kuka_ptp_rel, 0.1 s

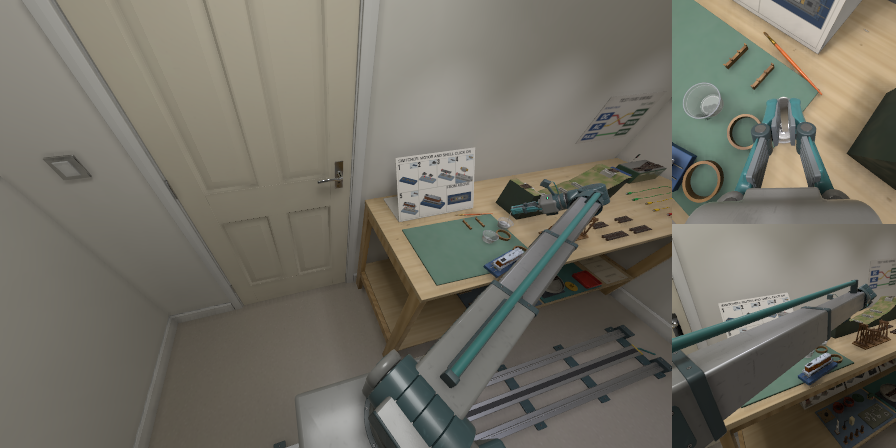R joints 67 91 269 261 47 -103 79, 566 -803 113, 57 48 -67, 64 -77 0, 8. Torso joints 603. Base. Camera 34 150 756, 69 -18 -70, -25 -97 0

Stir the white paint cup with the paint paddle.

PTP_REL {A1 -0.40, A2 0.02, A3 -4.5, A4 -4.4, A5 0.08, A6 0.29, A7 0.29}
GRIP(0.2)
